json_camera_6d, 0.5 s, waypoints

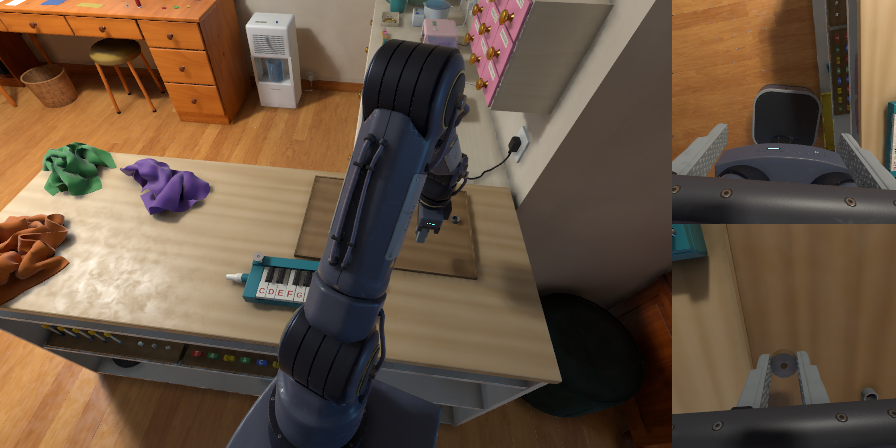R 212 22 820, 0 62 79, 17 -77 61, 25. L -391 197 304, 0 62 78, 37 -73 58, 110. Base. Head -68 52. Camera 1535, 0 -62 -79
{"right": {"position": [0.212, 0.022, 0.820], "rotation": [-0.986, -0.132, 0.102, 0.167, -0.775, 0.610], "gripper": 0.025}, "left": {"position": [-0.391, 0.197, 0.304], "rotation": [-0.928, -0.291, 0.231, 0.372, -0.729, 0.575], "gripper": 0.110}, "base": [0.000, 0.000, 0.000], "head": [-1.190, 0.903]}

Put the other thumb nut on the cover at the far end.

{"right": {"position": [0.125, 0.057, 0.791], "rotation": [-0.694, 0.567, -0.443, -0.720, -0.544, 0.431], "gripper": 0.000}, "left": {"position": [-0.391, 0.197, 0.304], "rotation": [-0.928, -0.292, 0.231, 0.372, -0.729, 0.575], "gripper": 0.110}, "base": [0.000, 0.000, 0.000], "head": [-1.190, 0.903]}
